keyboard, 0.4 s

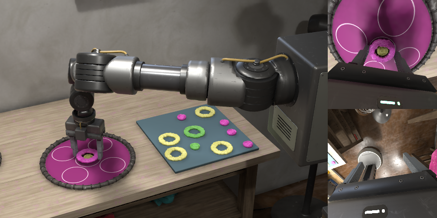R 707 683 1657, 0 100 0, 96 0 29, 110. L -243 984 1375, 0 100 0, 97 0 -23, 71. Camera 1010, 0 51 86, 100 1 0

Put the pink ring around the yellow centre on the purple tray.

L> f7 s1 z7
